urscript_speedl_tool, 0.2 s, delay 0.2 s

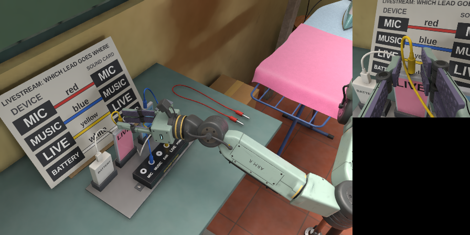R -131 623 612, -93 17 31, 32 0 95, 29. Base. Camera 810, 1 71 71, 100 -1 0

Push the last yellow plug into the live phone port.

speedl(in_tool([0.003, 0.009, 0.019, 0.26, 0.31, -0.01]), a=5)
rq_move(200)
set_base([0.000, 0.000, 0.00])
